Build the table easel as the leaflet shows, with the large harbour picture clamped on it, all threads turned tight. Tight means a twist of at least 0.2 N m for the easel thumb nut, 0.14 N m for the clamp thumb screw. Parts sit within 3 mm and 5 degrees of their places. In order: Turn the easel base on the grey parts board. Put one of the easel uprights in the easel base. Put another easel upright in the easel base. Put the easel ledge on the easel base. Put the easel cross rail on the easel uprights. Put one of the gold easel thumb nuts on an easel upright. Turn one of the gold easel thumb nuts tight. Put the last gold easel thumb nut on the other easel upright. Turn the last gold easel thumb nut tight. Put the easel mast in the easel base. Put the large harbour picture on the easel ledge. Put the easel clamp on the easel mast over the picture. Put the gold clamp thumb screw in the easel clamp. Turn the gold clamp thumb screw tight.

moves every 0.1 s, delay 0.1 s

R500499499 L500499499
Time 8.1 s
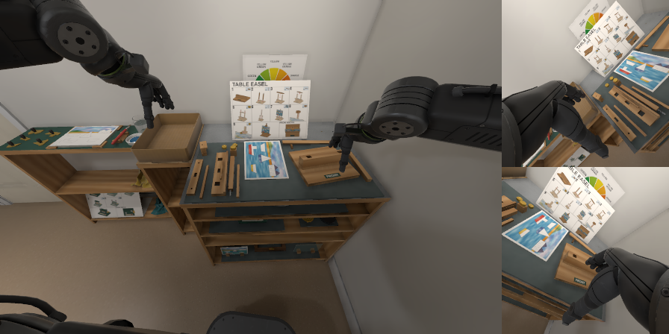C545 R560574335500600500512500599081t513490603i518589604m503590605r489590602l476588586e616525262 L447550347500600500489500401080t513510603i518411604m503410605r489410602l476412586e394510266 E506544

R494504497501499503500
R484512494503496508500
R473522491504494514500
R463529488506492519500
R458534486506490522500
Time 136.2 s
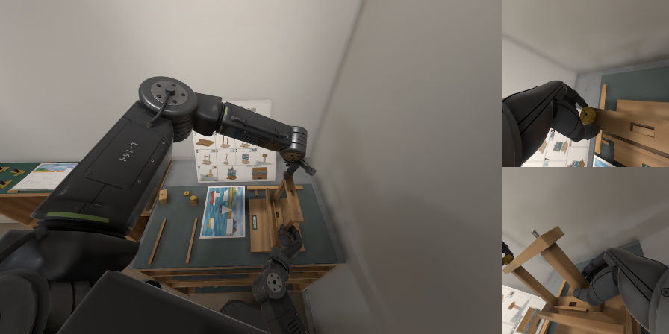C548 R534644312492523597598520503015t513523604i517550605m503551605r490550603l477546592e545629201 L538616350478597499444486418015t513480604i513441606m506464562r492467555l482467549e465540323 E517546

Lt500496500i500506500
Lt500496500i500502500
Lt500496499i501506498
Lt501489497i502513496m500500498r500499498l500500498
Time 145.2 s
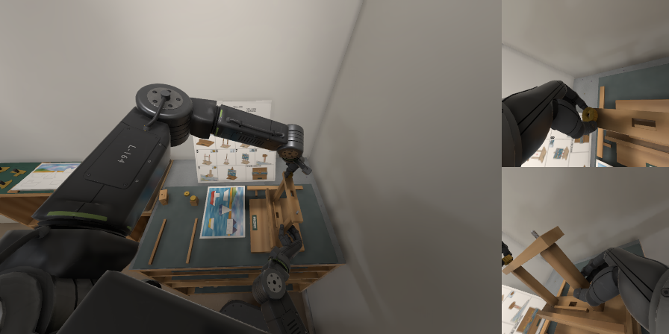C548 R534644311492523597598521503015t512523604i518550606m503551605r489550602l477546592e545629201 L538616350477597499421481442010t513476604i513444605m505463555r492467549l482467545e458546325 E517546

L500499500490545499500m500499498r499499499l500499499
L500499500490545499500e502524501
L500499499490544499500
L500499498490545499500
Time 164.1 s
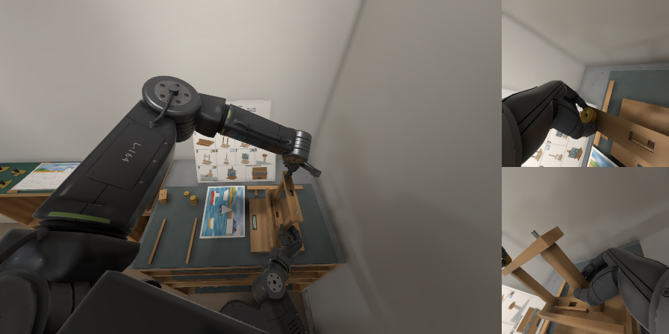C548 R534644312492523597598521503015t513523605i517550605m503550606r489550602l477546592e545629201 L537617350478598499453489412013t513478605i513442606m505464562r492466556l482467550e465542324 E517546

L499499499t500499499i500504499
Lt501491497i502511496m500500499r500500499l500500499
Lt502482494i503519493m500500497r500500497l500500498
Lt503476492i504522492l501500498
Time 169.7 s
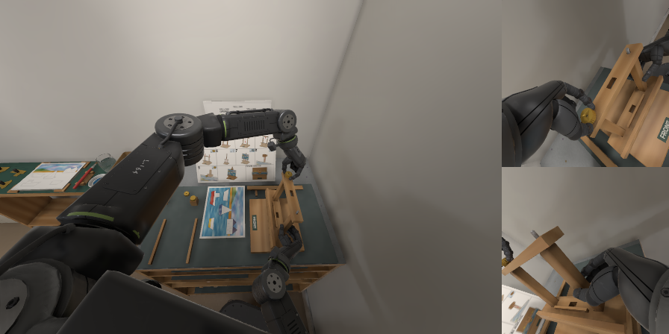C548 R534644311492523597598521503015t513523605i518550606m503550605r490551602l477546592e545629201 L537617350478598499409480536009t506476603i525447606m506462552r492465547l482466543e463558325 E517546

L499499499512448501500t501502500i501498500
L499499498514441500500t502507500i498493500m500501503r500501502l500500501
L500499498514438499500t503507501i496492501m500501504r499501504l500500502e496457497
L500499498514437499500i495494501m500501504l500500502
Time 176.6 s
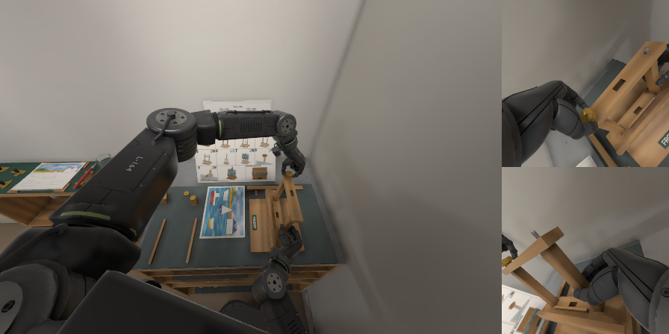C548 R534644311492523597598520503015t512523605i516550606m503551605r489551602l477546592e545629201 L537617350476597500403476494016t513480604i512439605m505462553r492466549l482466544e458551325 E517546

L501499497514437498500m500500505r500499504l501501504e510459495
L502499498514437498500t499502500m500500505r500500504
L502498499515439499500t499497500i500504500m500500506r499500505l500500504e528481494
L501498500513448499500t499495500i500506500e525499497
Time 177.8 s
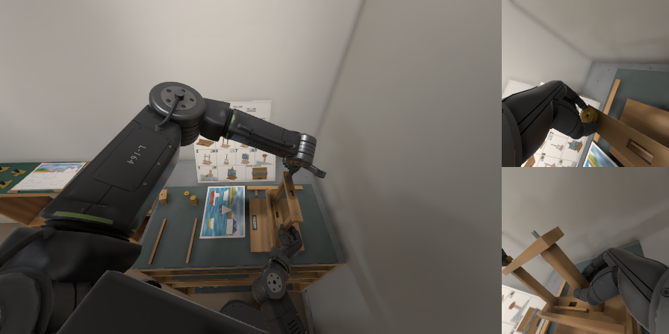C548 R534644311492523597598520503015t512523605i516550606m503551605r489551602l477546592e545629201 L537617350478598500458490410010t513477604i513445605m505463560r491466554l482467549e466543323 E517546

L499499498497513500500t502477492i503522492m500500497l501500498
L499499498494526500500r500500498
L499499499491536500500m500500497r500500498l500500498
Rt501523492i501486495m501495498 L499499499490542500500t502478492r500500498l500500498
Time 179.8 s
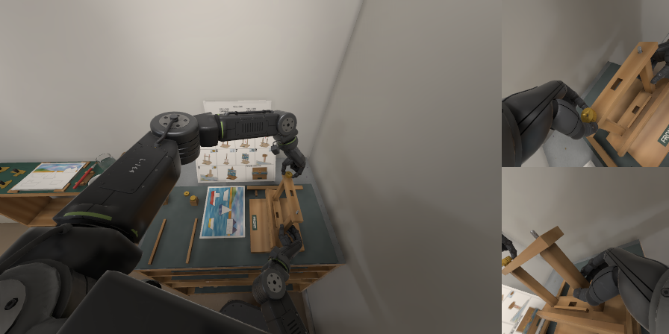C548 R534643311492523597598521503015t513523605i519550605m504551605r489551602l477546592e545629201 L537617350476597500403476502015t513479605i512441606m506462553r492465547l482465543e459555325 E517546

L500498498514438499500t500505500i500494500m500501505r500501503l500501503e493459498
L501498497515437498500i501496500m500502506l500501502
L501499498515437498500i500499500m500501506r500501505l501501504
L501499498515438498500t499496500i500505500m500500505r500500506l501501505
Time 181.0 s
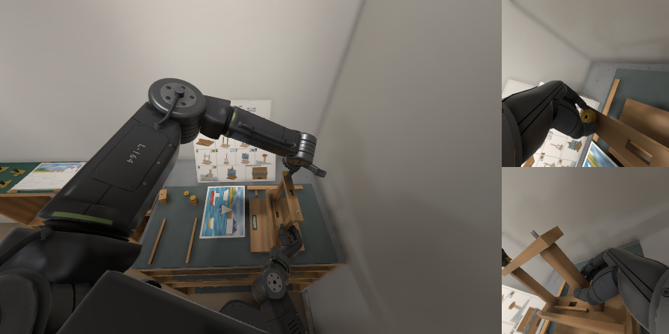C548 R534643311492523597598521503015t513523605i519550605m504551605r489551602l477546592e545629201 L537617350478598499458490410010t513477604i513445605m506463561r492466555l482467549e467541323 E517546

L499499499500502500500t503478492i503522492m500500497l501500498
L499499499498513500500m500500497r500500498l501500498e492497501
Rt503523492 L499499498494526500500t502479493r500500498
L499499498492537500500m500500497r500500498l500500498
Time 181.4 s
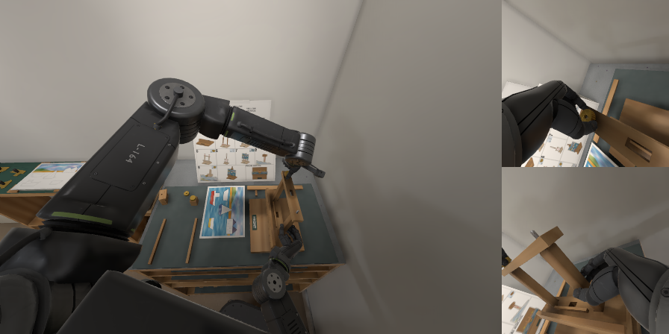C548 R533644311492523597598521503015t513523605i519550605m504551605r489551602l477546592e545629201 L537617350478597500449488415009t515476604i512445605m506463557r492466552l483467547e465541323 E517546

L499499498490542499500
L499499499490544499500t500480493m500500498r500500498l500500498
L499499499490544499500m500500498r500500498
L499499499490544499500
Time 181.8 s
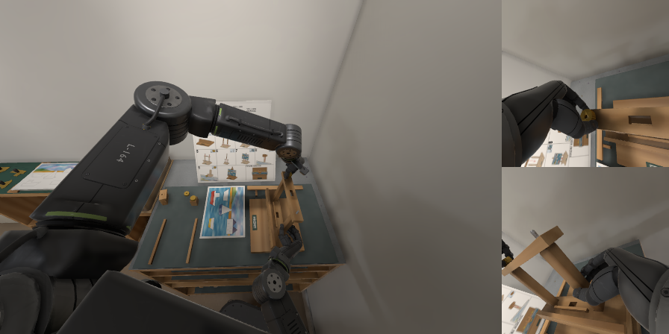C548 R534644311492523597598521503015t513523605i519550605m504551605r489551602l477546592e545629201 L537617349477597499417480448009t515476604i512445605m506463554r492466550l482467545e458544325 E517546

L499499499490544498500
L499499499490545498500t499480492m500499499r500499498l500499499
L499499499490545498500e506527502
L499499499490545499500
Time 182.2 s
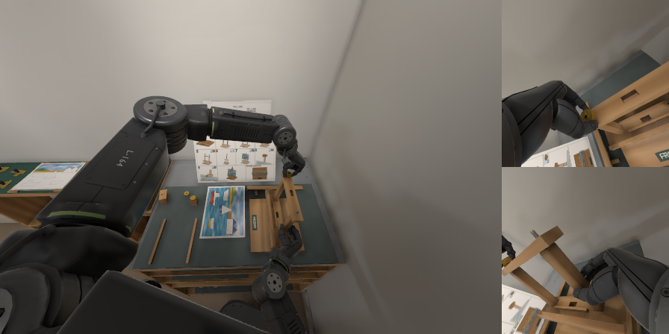C548 R534644311492523597598521503015t513523605i519550605m504551605r489551602l477546592e545629201 L537617349477597500403477493009t514476604i512445605m506462553r492466548l482466544e456552325 E517546

L499499498490543499500
L500499498491536499500t500480493i504523491r499499499l500499499
L500499498494526499500t500485495i503517494
Lt500495499i501506499r500499500l500500501
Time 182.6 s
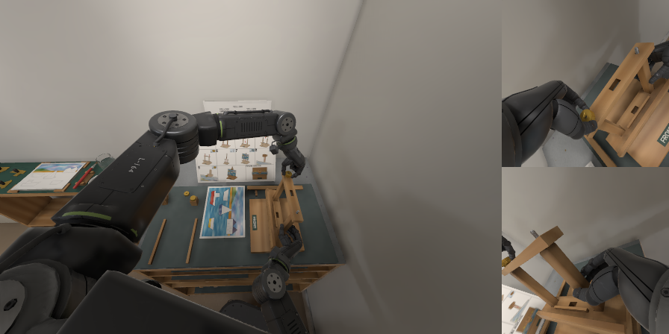C548 R534644311492523597598521503015t513523605i519550605m504551605r489551602l477546592e545629201 L537617349478598499408480534010t514476604i512445605m506462553r491465547l482465543e462558325 E517546

L499499498500503500500t500501500i500499500r501501501l500501501
L500499499504483501500t500501500i500499500
L500499499508464501500t500501500i500498500e479480503
L500499500512448501500t500502500i500498500
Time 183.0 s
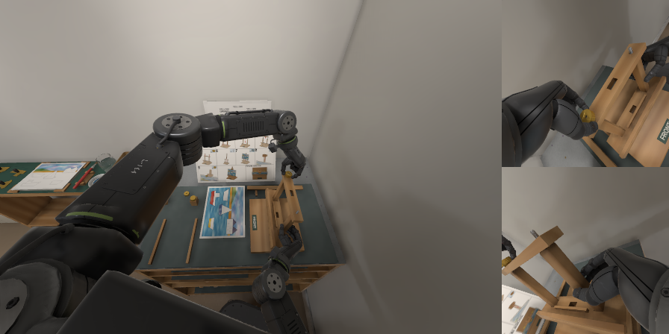C548 R534644311492523597598521503015t513523605i519550605m504551605r489551602l477546592e545629201 L537617350477597499406478525013t514478604i512442606m506462553r492466548l482466544e461557325 E517546

L500499499514441500500t500505500i500495500m500500501r500500501l501500501
L500499498514438499500i500494499m500501505r499500503l501501502e495457497
L500499498514438498500t499504500m500502506l500501504
L501499498514437498500i500499500m500501506r499501505
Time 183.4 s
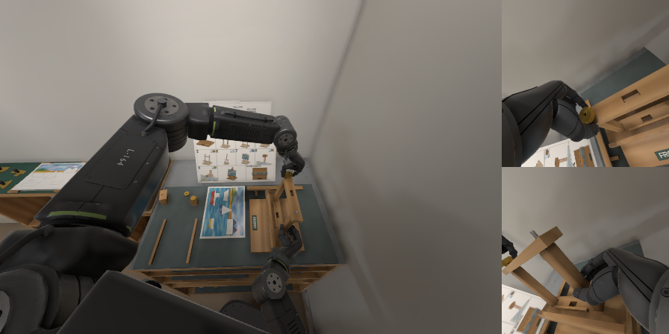C548 R534644311492523597598520503015t513523605i519550605m504551605r489551602l477546592e545629201 L537617350476597499411478461020t513483604i512436605m506464557r492466550l482467546e458545325 E517546

Ri498487495r501496498 L501498499515439499500t499497500i500503500m499500505r500500505l500500504
L501498500513447499500t499495500i500504500r500500504
L500498500511459499500t500496500i500505500
L500498500507475500500t500497500i500504500
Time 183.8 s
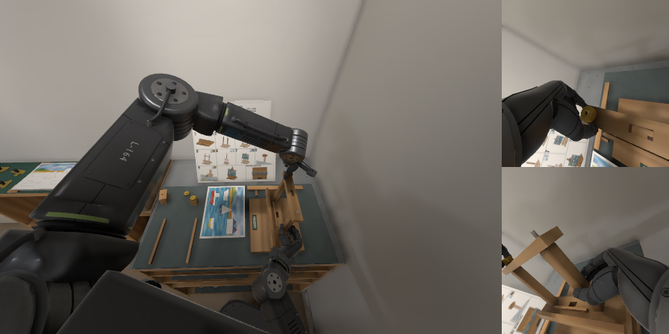C548 R534644312492523597598521503015t513523605i518550605m504551605r489550602l477546592e545629201 L537617350478598499448487416015t512479604i512439605m505464562r492466555l482467550e465539323 E517546

L500498499504487500500t500497500i500504500
L500499499i500505500
Lt500497500i500502500
Li501504499
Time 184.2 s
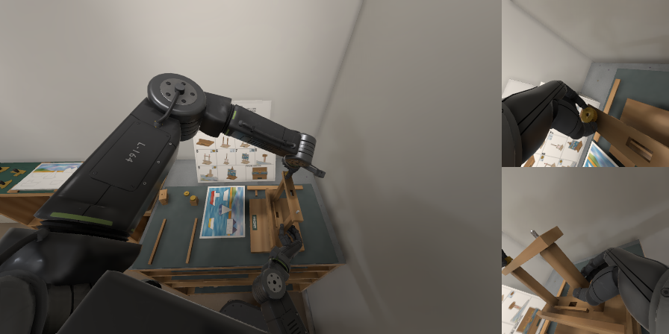C548 R534644311492523597598521503015t513523605i518550605m504551605r489550602l477546592e545629201 L537617350478598500458490410011t512477604i513442605m505464562r492466555l482467550e467539323 E517546

Lt501489497i502512497m500500499r500500498l500500499
L499499499499502500500t502482494i503520494m500500497l501500498
L499499499497513500500t503479493i503521493r500500497
L499499499494526500500t503479492i503521492m500500497l501500498
L499499499492537500500m500500497r500500498l500500498
Rr500497499 L499499499490542500500r500500498l500500498
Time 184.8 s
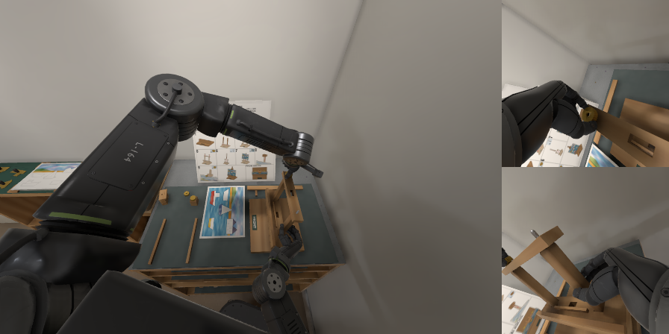C548 R534644311492523597598521503015t513523605i518550605m504551605r489550602l477546592e545629201 L537617350478597500445487418009t514475604i515444605m505464558r492466552l483467547e463540323 E517546

L499499499490544499500t501480493i501521492m501500497r500500498l500500498
L500499499490544499500
L500499499490544499500m500500498r500500498l500499498
L500500499490544499500
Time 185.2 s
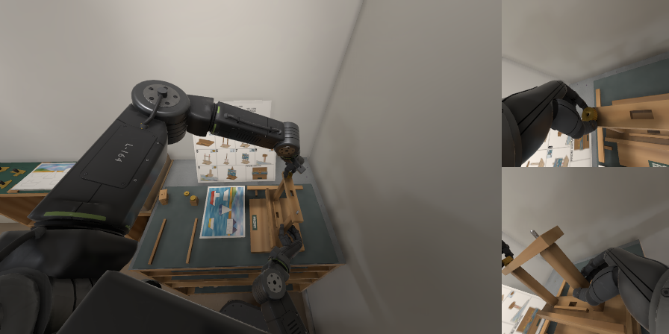C548 R534644311492523597598521503015t513523605i518550605m504551605r489551602l477546592e545629201 L537617350477597500414479453009t514476604i512444605m506464555r492466550l482467545e457545325 E517546

L500500499490545499500m500499498r500499498l500499498
L499499499490545499500
L499499499489545499500e514526499
L500499498490543499500
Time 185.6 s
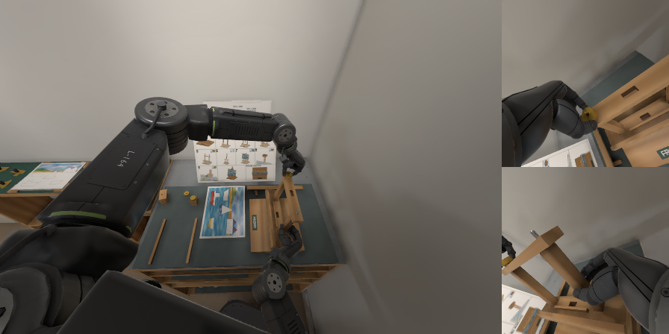C548 R534644311492523597598521503015t513523605i518550605m504551605r489551602l477546592e545629201 L537617350477597500403477499010t514476604i512444605m506463553r492466548l482466543e458554325 E517546

L501500498492536499500r500499499l500499499
L500499498494526499500t500484495i503516495l500499500
L500499498t500495499i501505499l500500501
L499499498499504500500t500501500i500499500r500501501l500501501
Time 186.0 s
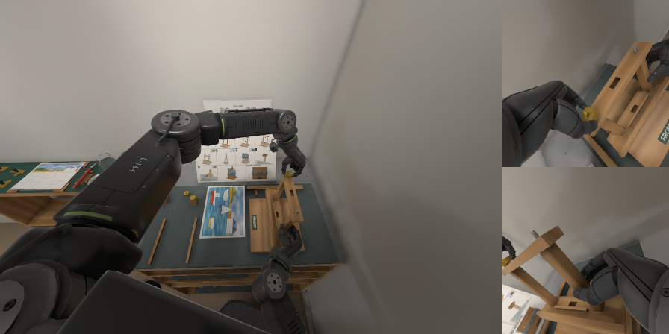C548 R534643311492523597598521503015t513523605i518550605m504551605r489551602l477546592e545629201 L537616350478598499409480536010t514476604i512444605m506463553r492465547l482465543e463558324 E517546

L500499498504484500500t500501500i500499500l500501500
L500500498509464501500t500501500i500498500e477481503
L500499498512448500500t500502500i500498500
L499499498514440500500t500506500i500495500m500500502r500500501l501500501
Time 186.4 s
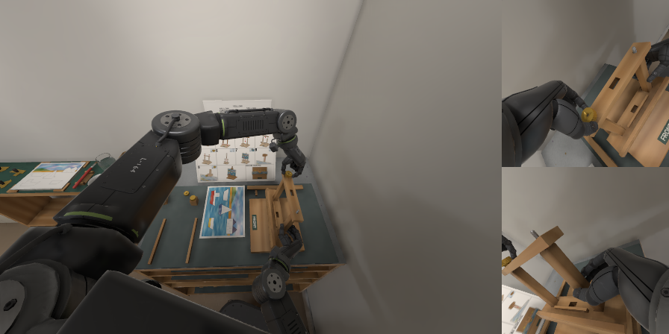C548 R534644311492523597598521503015t513523605i518550605m504551605r489551602l477546592e545629201 L537617350476597500403476511014t514478604i512440605m506463553r492466548l481466543e459554325 E517546

L500499497514438499500t499506500i500495500m500501505r500500503l500500503e496456497
L501499497514437499500m500501506l500501503
L501499498515437499500i501500500m500501506l500501505
L501499499515439499500t499496500i500503500m499500505r500500505l501501504
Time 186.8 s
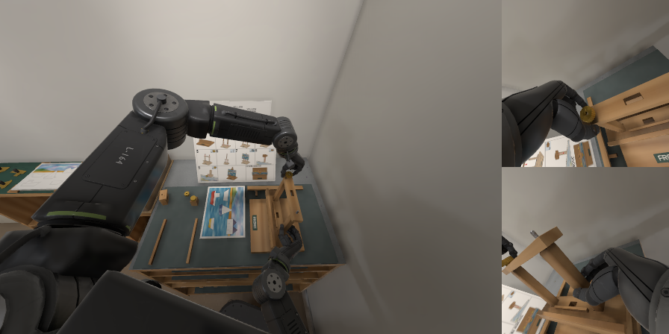C548 R534644311492523597598520503015t513523605i518550605m504551605r489551602l477546592e545629201 L537617350476597499414479453021t513483604i512436605m506464558r492466551l482467546e460542324 E517546

L501498500513448499500t499495500i500505500e525497496
L501498500511460499500t500495500i500505500e519510499
L500498500507475499500t500496500i500505500
R499499499 L500499499t500496500i500505500
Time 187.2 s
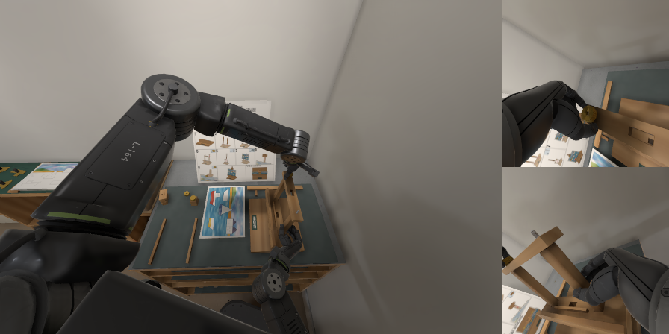C548 R534644312492523597598521503015t513523605i518550605m504551605r489551602l477546592e545629201 L537617350478597499451488414014t513479604i513440605m505464562r492466555l482467550e466541323 E517546

L499499499501494500500i500505500
Lt500501500i500501500
Lt501492498i501509498r500500499
Lt502483495i503517495m501500498r500500497l500500498
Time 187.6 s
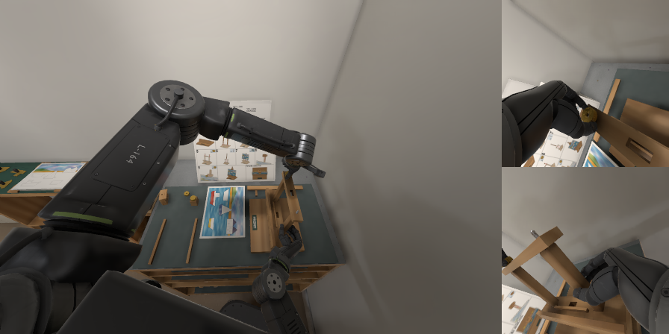C548 R534644311492523597598521503015t513523605i518550605m504551605r489551602l477546592e545629201 L537617350478598499458490410012t512478605i513442606m505464562r492466555l482467550e466542323 E517546

L500500498500502500500t502478492i503522492m501500497
L500500498497513500500l501500498
L500499498494527500500t502479493i503522492m500500497r500500498l501500498
L499499499492537500500r500500498
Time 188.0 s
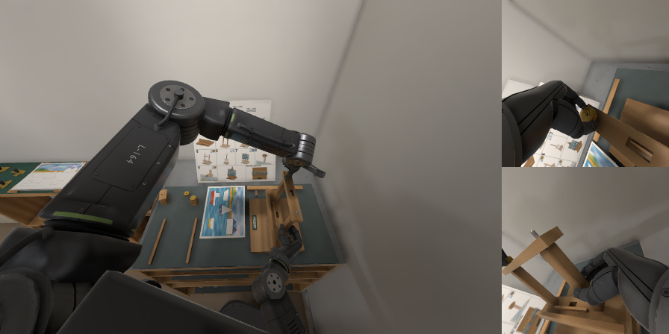C548 R533644311492523597598521503015t513523605i518550605m504551605r489551602l477546592e545629201 L537617350478597499453489413009t513475604i512443605m506464559r492466553l483467548e464543324 E517546

L499499499491543499500m500500497r500500498l500500498
L498499499490544499500r499500498l500500498
L499499499490545499500e484514503
L499500499490545499500t500480492m500500498r500500498l500499498
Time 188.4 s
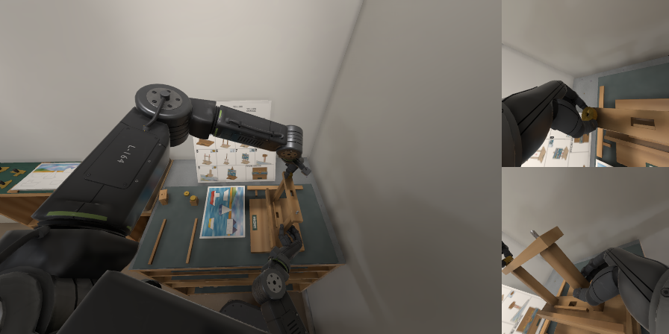C548 R534644311492523597598521503015t513523605i518550605m504551605r489551602l477546592e545629201 L537617350477597499420481443009t515475604i512443605m506464556r492466550l483467545e457546325 E517546

L500499499490543499500
L500500498492535498500
L500499498494526498500t498480493m500499499r500499499l500499499
hold
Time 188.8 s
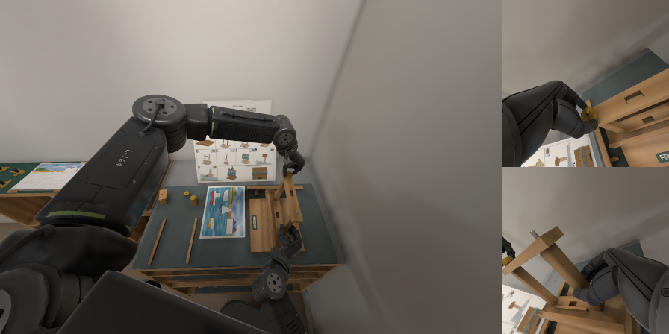C548 R534643311492523597598521503015t513523605i518550605m504551605r489551602l477546592e545629201 L537617350478597499404478483009t515475604i512443605m506464554r492466549l482466544e456551325 E517546

L499500498498508500500
hold
Lm500499499r499499499l500499500
hold
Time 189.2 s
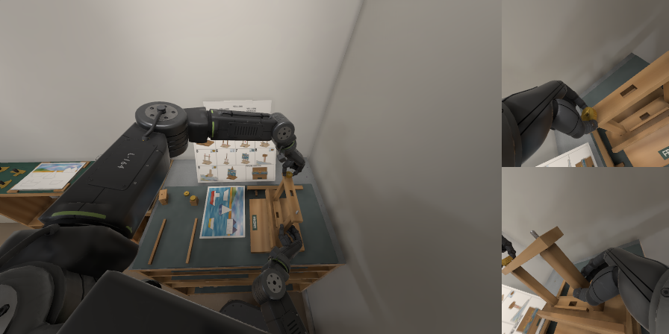C548 R534643311492523597598521503015t513523605i518550605m504551605r489551602l477546592e545629201 L537617350478598499403478493009t514475604i512443605m506463554r492465548l482465543e456553325 E517546

hold
Lt498484495i503517495
Lt499495499i501506499
L500500498501499501500t500501500i500499500
L500499497
L502494497502501503500t500501500
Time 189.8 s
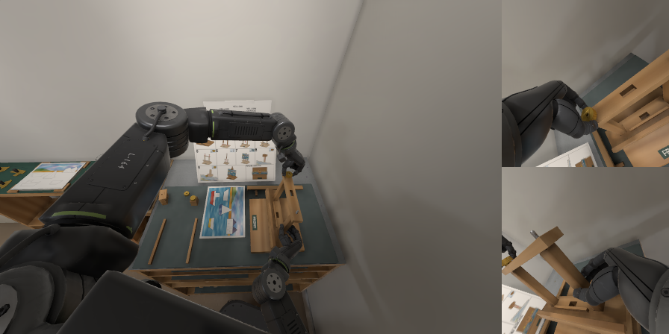C548 R534643311492523597598521503015t513523605i518550605m504551605r489551602l477546592e545629201 L537617350478598499403478493013t514477604i512441606m506462553r491464547l482465543e456553325 E517546

L504489497504503506500t500501500i500499500
L506489496507505511500t500505500i500496500m500500501r500500501e523484498
L507492496510507515500t499512500i500489500m500501504l500502502e529481496
L507496495511508518500t499515500i501487500m500502506r500502505l501503503
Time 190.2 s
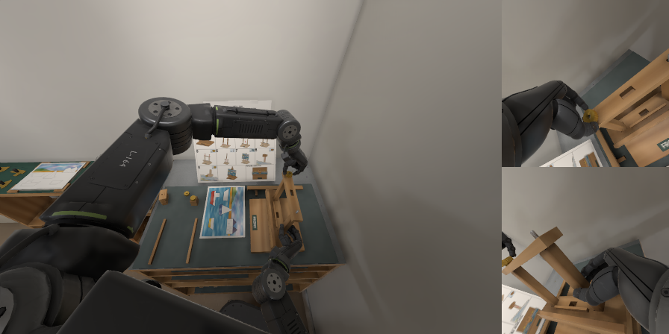C548 R534644311492523597598520503015t513523605i518550605m504551605r489551602l477546592e545629201 L538614349467594508406467496024t514485605i512434606m506463555r491465548l482466544e461549325 E517546

L506498495512508519500t499511500i501492500m500501506r500501503l500501503
L505499495512508518500m499500505l500500502
L504501495510507516500m499500504r500500502l500500502
L501505497507505511500
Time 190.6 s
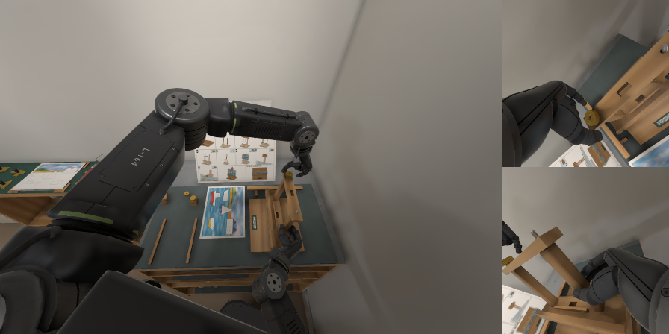C548 R533644311492523597598521503015t513523605i518550605m504551605r489551602l477546592e545629201 L539614349453586520412452498034t513493605i513428606m505463561r491466551l481467547e470545323 E517546

L498509499505503507500m500500501
L494513500r500500502l501500501
L493514501l501500501
L494511500r500500502l500500501
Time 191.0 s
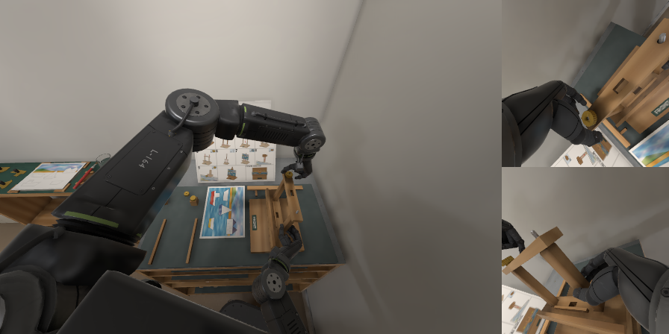C548 R533644311492523597598521503015t513523605i518550605m504551605r489551602l477546592e545629201 L538618349448582525415447498034t513493605i513428606m505463562r491466554l482467548e473546322 E517546

Ll500500502
hold
Lr500500501
hold
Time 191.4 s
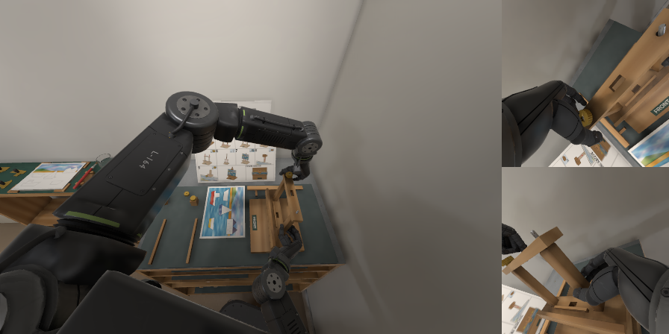C548 R534644311492523597598521503015t513523605i518550605m504551605r489551602l477546592e545629201 L537619349448582525415447498034t513493605i513428606m505463562r491466556l482467550e472547322 E517546

hold
L502499500t500499500
L503500500t500490499i500509499m500500499r500500499l501500499
Rt502523491i498486494r501497499 Lt500498500i500501500m500500501r500501500l501500500
Lt500495500i500505500m500500501
L500499499t500496500i500505500
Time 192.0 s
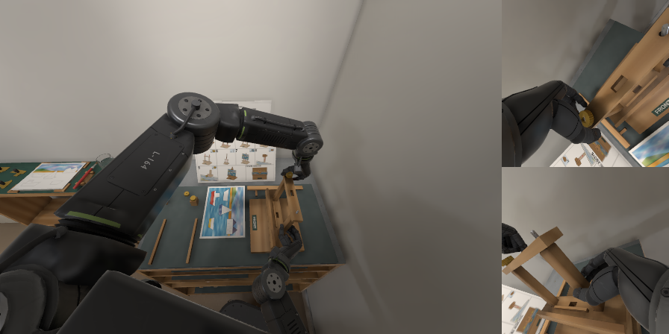C548 R534644311492523597598521503015t513523605i517550605m504551605r489551602l477546592e545629201 L538620350448582525415447498028t513488604i513432605m505464562r491466555l482467550e473547322 E517546

Lt500496500i500505500
Lt500496500i500505500
Lt500496500i500505500r500499500
Li500505500
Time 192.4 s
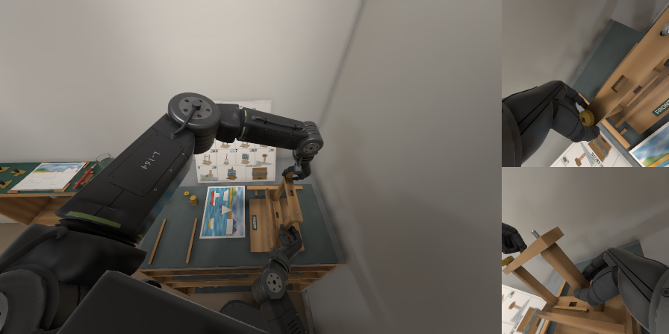C548 R534644311492523597598521503015t513523604i516550605m504551605r490551602l477546592e545629201 L538620350448582525415447498020t513484604i513438605m505463563r491467556l482467550e473547322 E517546

Lt500496500i500505500
Li500505499
Lt501480495i502520494m500500498r500500498l500500498
Lt503466486i505533484m500500497
Lt504460480i507539478r500500497l500500498
Lm500500497l501500498
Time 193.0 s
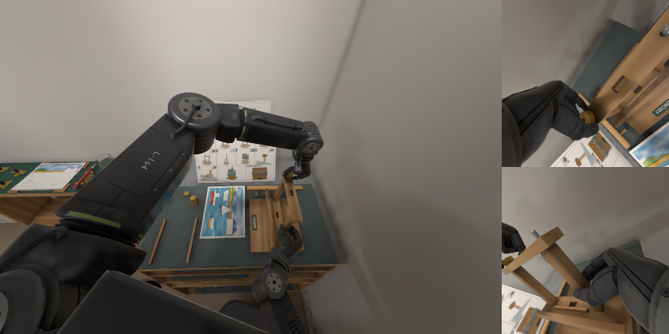C548 R533644311492523597598521503015t513523604i516550605m504551605r490551602l477546592e545629201 L538620350449582525415447498014t514479604i513443605m505463560r492466554l482467548e473547322 E517546

Lt503461480i507539478m500500497r500500498
Lr500500498l501500498
Lm500500497r500500498l500500498
Lr500500498l500500498
